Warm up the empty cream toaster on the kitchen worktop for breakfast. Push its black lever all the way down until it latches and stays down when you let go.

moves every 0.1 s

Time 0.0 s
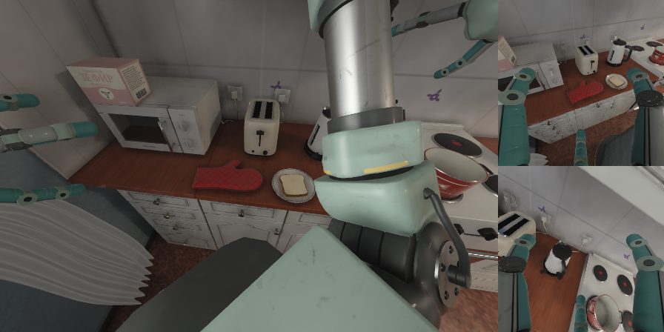C546 R596513356512543589599503485142t500418647i571541647m429541647e523484323 L430536297544539581586457474142t500582647i571459647m429459647e365568233

R500499498 L501499499
Rt500508503i497498502m503498502
Rt500537510i482492507m517490507
R501499499t500569507i462482510m536479510
Rt500590489i451476507m546473507
Rt500577476i457478502m542475502
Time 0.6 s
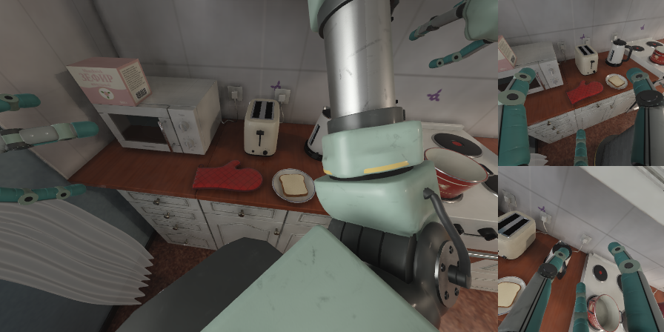C546 R596513356512544589599503485057t500485655i539526657m459524656e523484323 L430536297544539581586457474142t500582647i571459647m429459647e366568233

Rt500545479i473486499m526484499
Ri493496499m506496500
Rt500505496i499499499m501499499
Rt500494504i493494491m508496491
Rt500481511i496494475m507497474
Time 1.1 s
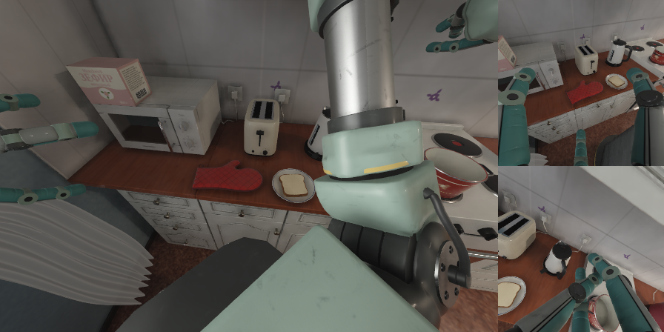C546 R596513356512544589599503485027t500529634i513512654m484508654e523484323 L430536297544539581586457474142t500582647i571459647m429459647e366568233

Rt500473513i502497458m500501458
Rt500479508i506501465m495503465
Rt500484507i504504475m496505478
Rt500492503m498503489
Rt500496501i503502496m497502495
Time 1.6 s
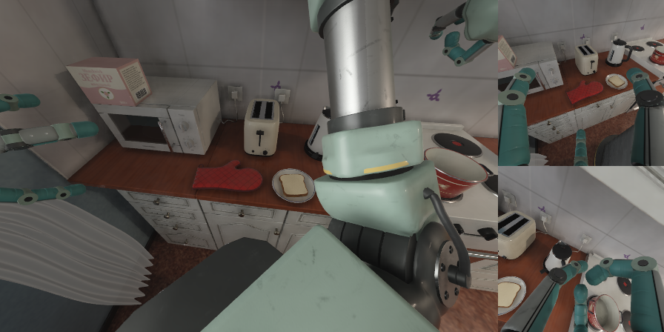C546 R596513356512544589599503485009t500504646i515508610m485508611e523484323 L430536297544539581586457474142t500582647i571459647m429459647e366568233

hold
R495502500500498499500
R487507503499496496500
R475514507497493493500
R465520510496490489500
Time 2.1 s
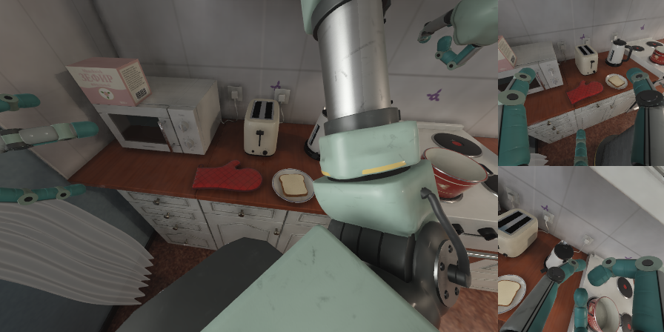C546 R592516357510544589599499489010t500500647i517509608m483510608e519485324 L430536297544539581586457474142t500582647i571459647m429459647e365568233

R456526513495487487500
R451529515494485486500
R449531516494484485500
R450532517494483485500e456527501
R450534517494483485500e455531500
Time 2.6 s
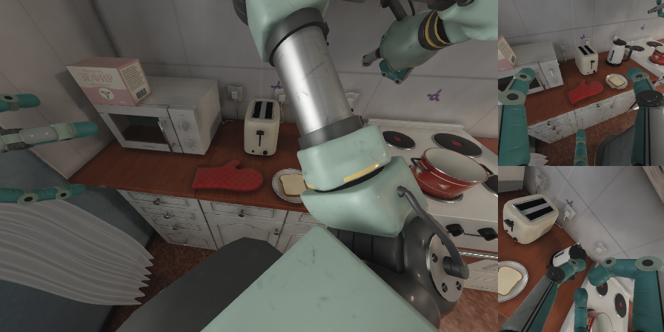C546 R570529365501551586597477512010t500500647i517509608m483510608e502495325 L430536297544539581586457474142t500582647i571459647m429459647e366568233

R450534517493483485500e455536500
R450534517493484485500e454543501
R451535518494484484500e455546499
R452536519494484485500
R452537519494483485500
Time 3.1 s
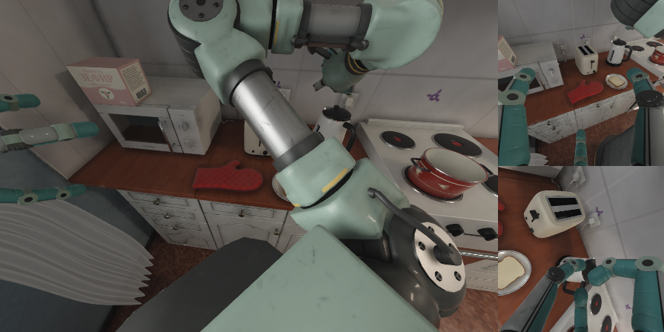C546 R548546373494560579582458538010t500500647i517509608m483510608e483512325 L430537297544539581586457474142t500582647i571459647m429459647e366568233

R453537520494483485500
R454538520494483485500
R455539521494484485500
R457540521494484485500
R459542522494484485500e478557487
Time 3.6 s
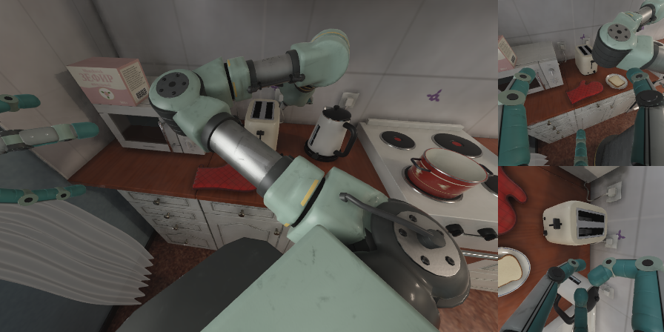C546 R527564383490570570558447562010t500500647i517509608m483510608e468537321 L431537297544539581586457474142t500582647i571459647m429459647e366568233

R462544523494484484500e486553489
R467544523495484486500
R474542522495486487500
R483536519497489490500
R490531516497492492500
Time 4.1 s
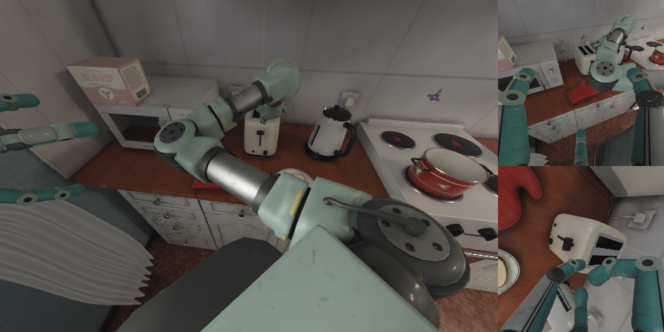C546 R513584393491579561530443577010t500500647i517509608m483510608e464557318 L431536297544539581586457474142t500582647i571459647m429459647e366568233

R496523512499495495500
R499516508
R501509504
R501504502
hold
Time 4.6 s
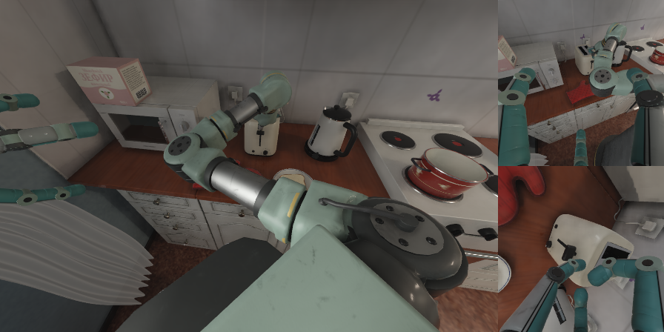C546 R511591397492580560524443579010t500500647i517509608m483510608e466565319 L431536297544539581586457474142t500582647i571459647m429459647e366568233

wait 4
R502498499
R503497498
hold
hold
hold
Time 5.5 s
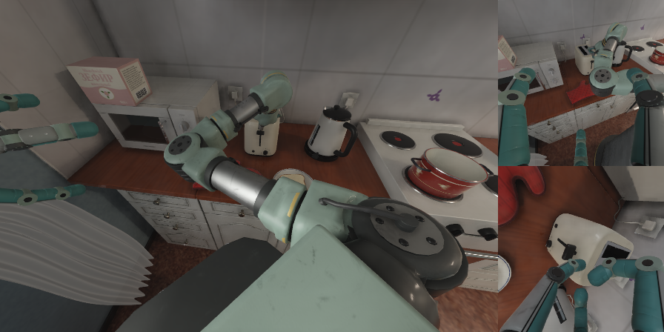C546 R512591397492580560524443579010t500500647i517509608m483510608e466565319 L431536297544539581586457474142t500582647i571459647m429459647e366568233

R501507500
R501515500
R502524500
R502527500
R502530500
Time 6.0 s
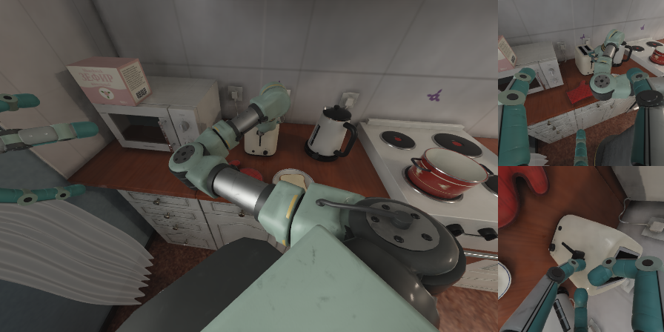C546 R512599398492580560524443579010t500500647i517509608m483510608e466571318 L431536297544539581586457474142t500582647i571459647m429459647e366568233

R501532499
R501533499
R501532499e504523493
R501528499t500498501e504519494
R501524499t500497502
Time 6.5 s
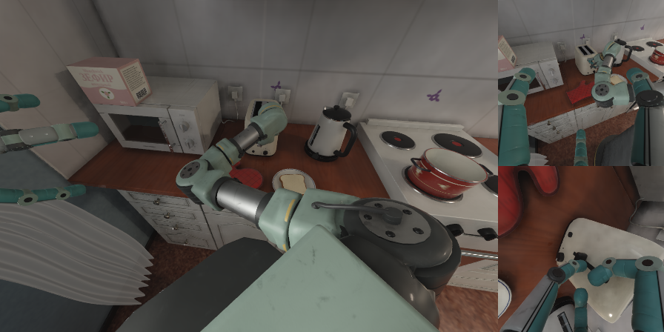C546 R512613398492580560524443579011t500502645i517509608m483510608e468582315 L431537297544539581586457474142t500582647i571459647m429459647e366568233

R501519500
R501516500
R501510500
R501506499t500500499
Rt500499500
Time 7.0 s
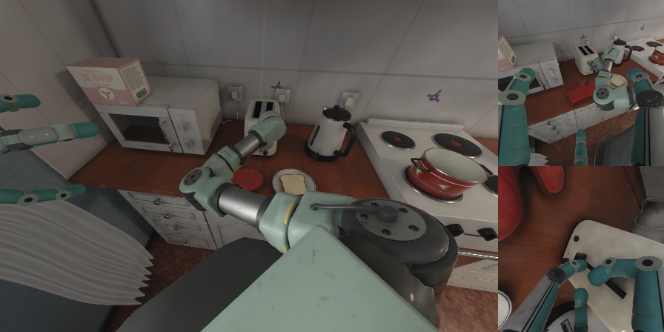C546 R512619398492580560524443579011t500502645i517509608m483510608e469587313 L431537297544539581586457474142t500582647i571459647m429459647e366568233

hold
R502501500t500496502
Rt500496503
Rt500495503
R502500499
R502494498t500494503
R502486496t500493504
R503474492
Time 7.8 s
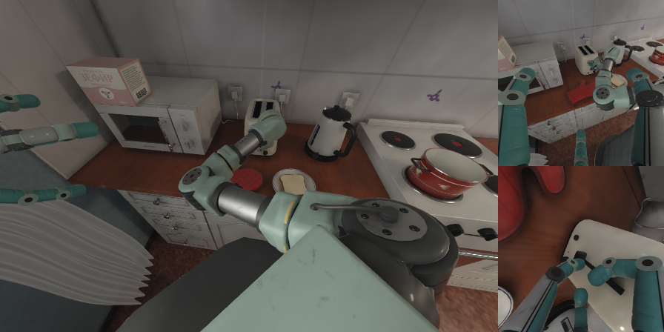C546 R512617397492580560524443579011t500497648i517509608m483510608e469586313 L430537297544539581586457474142t500582647i571459647m429459647e366568233

R505463488t500499501
R508455482t500503499
R511451477t500503498
R515451472
R518452469t500501499
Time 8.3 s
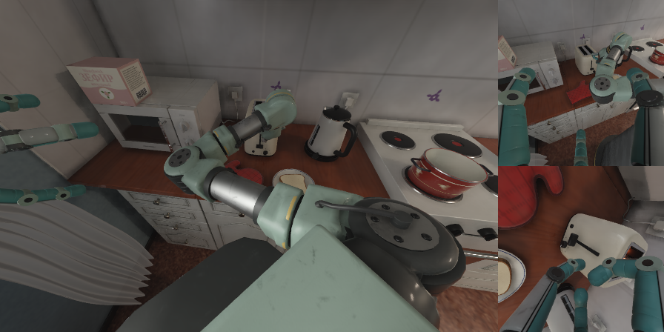C546 R516597388492579560524443578010t500499647i517509608m483510608e465571315 L431537297544539581586457474142t500582647i571459647m429459647e366568233

R520455467e494445504
R521457467
R520462468
R519468472
R516476478
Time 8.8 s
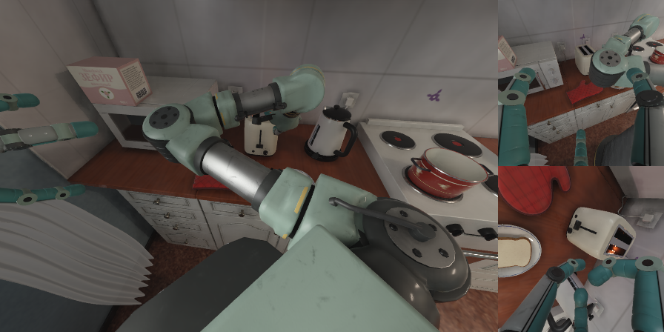C546 R524580374492579560524443578010t500500647i517509608m483510608e463547317 L431536297544539581586457474142t500582647i571459647m429459647e366568233

R512483484499500500500
R507490490
hold
hold
hold
Rm500500501
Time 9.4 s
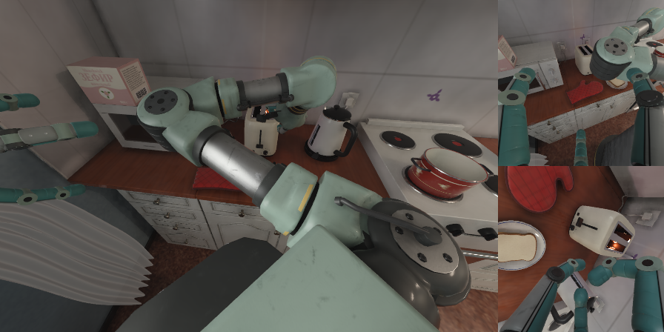C546 R526577370492580560524443579010t500500647i517509608m483510608e464540317 L430536297544539581586457474142t500582647i571459647m429459647e366568233

Rt500488504i503502511m497502511
Rt500462509i517510531m483510531
Rt500442505i540523537m460523537
Rt500438497i548528525m452528525
Rt500458493i535520509m466520509
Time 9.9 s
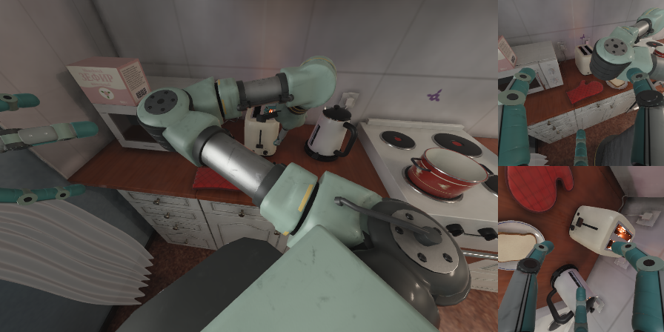C546 R525577370492580560524443579118t500435652i559534648m441534648e464540317 L431536297544539581586457474142t500582647i571459647m429459647e366568233

Rt500475493i519511499m481511499
hold
hold
Rt500497499
Rt500499500
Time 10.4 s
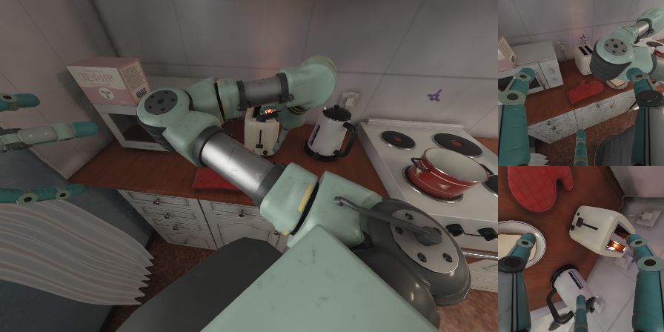C546 R525577370492580560524443579142t500418647i570541647m430541647e464540317 L431536297544539581586457474142t500582647i571459647m429459647e366568233

hold
hold
hold
hold
hold
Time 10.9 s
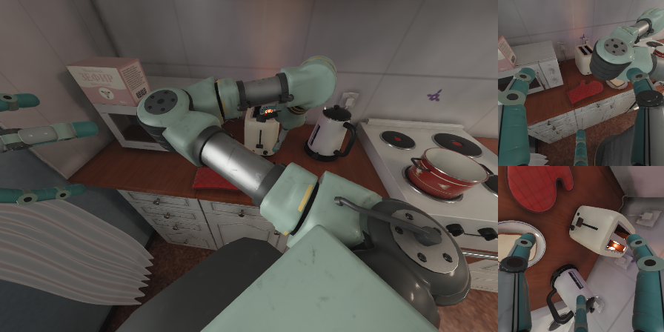C546 R525577370492580560524443579142t500418647i570541647m430541647e464540317 L431536297544539581586457474142t500582647i571459647m429459647e366568233

hold
hold
hold
hold
hold
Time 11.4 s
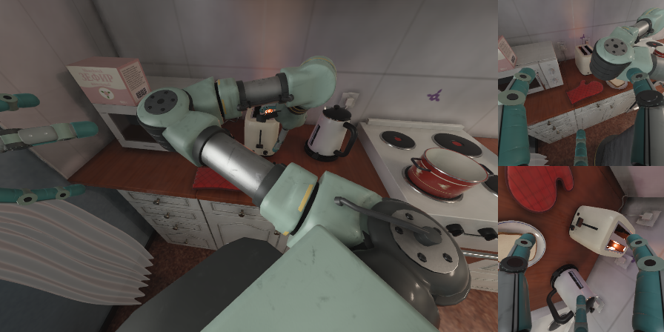C546 R525577370492580560524443579142t500418647i570541647m430541647e464540317 L431536297544539581586457474142t500582647i571459647m429459647e366568233

done
